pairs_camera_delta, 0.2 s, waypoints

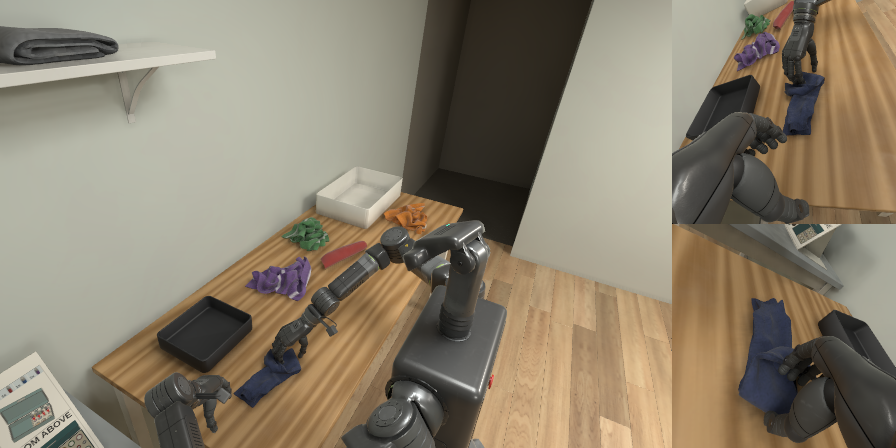R -146 431 1273, -13 87 47, -90 10 -43, 48, tips 15 16 124, 21 78 126, 4 78 125, -13 79 122, -28 81 109. L -288 464 978, 13 86 49, -8 50 -86, 75, tips 15 -2 124, 21 -92 125, 4 -92 125, -13 -92 122, -27 -90 109. Base. Camera 1052, 5 -86 -50

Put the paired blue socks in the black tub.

R: position x=-3 y=+9 z=+4 rotation rx=+0.0 ry=+0.0 rz=+0.1 grip=+1 thumb thumb_x=+0 thumb_y=+0 thumb_z=+0 index index_x=+0 index_y=+0 index_z=+0 middle middle_x=+0 middle_y=+1 middle_z=+0 ring ring_x=+0 ring_y=+0 ring_z=+0 little little_x=+0 little_y=+0 little_z=+0 | L: position x=+0 y=+0 z=+0 rotation rx=+0.0 ry=+0.0 rz=+0.0 grip=+1 thumb thumb_x=+0 thumb_y=+0 thumb_z=+0 index index_x=+0 index_y=+0 index_z=+0 middle middle_x=+0 middle_y=+0 middle_z=+0 ring ring_x=+0 ring_y=+0 ring_z=+0 little little_x=-1 little_y=-3 little_z=-2 | base forward=+0 left=+0 turn_left=+0.0
